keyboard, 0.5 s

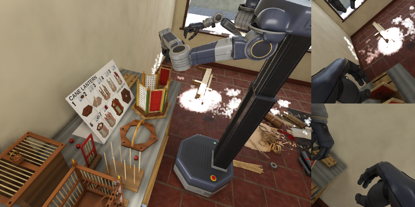R 282 398 1261, -36 93 5, -93 -36 9, 19, tips 15 30 124, 24 64 126, 7 64 125, -10 40 66, -22 39 59. L 133 514 1083, 0 100 0, -29 0 -96, 14, tips 15 -32 124, 24 -61 125, 6 -61 125, -10 -40 66, -21 -39 60. Base. Camera 735, 6 65 76, 100 -9 0

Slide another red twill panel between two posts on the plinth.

L> f36 w1 x10 thumb 0 -4 0 index -1 5 0 middle 0 5 0
